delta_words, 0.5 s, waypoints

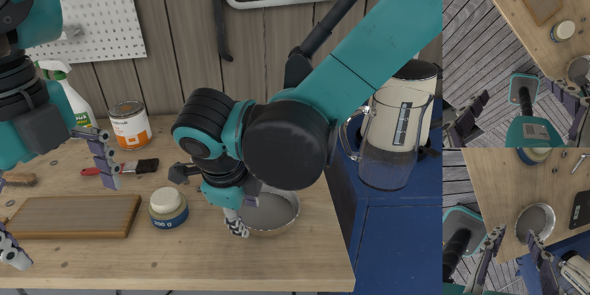R -2 425 402, 14 94 31, 38 -34 86, 47. L -203 260 257, 0 100 0, 50 0 87, 116. Camera 527, -6 56 82, 99 11 0

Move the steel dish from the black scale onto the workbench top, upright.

R left 7 up 47 near 16 tipaway 0 open 68 L right 0
